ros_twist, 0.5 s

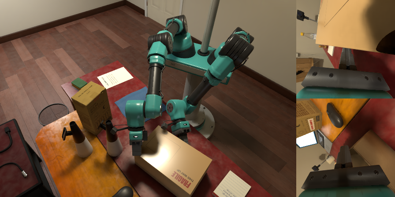R 934 -8 132, 56 31 -77, -67 -37 -64, 0. L 759 152 63, 71 57 -40, -10 -48 -87, 0. Camera 1289 241 934, -60 -32 -73, -47 88 -1

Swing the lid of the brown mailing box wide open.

right_twist: {linear: {x: -0.001, y: 0.000, z: 0.013}, angular: {x: 0.00, y: 0.00, z: 0.00}}
right_gripper: {position: 0.000}
left_twist: {linear: {x: -0.006, y: 0.002, z: 0.085}, angular: {x: 0.00, y: 0.00, z: 0.00}}
left_gripper: {position: 0.000}
